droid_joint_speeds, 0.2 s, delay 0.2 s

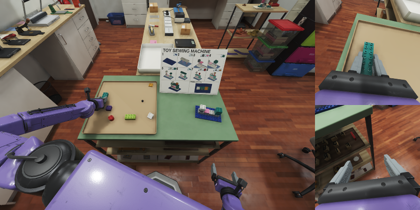R joints 130 135 -15 131 147 -43 -90, 336 -260 719, 82 0 -57, 0 -100 0, 94. L joints 82 104 59 111 -15 30 95, 443 574 807, 76 30 -58, 37 -93 0, 31. Torso joints 726. Base. Head 23 54. Camera 118 29 1433, 54 23 -81, 39 -92 0

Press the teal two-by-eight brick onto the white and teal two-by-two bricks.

[-0.01, 0.00, 0.01, 0.00, -0.01, 0.01, 0.01, 0.00, -0.23, 0.22, 0.48, 0.27, 0.59, 0.02, -0.67, 0.78, 0.000, 0.000, 0.000, 0.00, 0.00, 0.00]
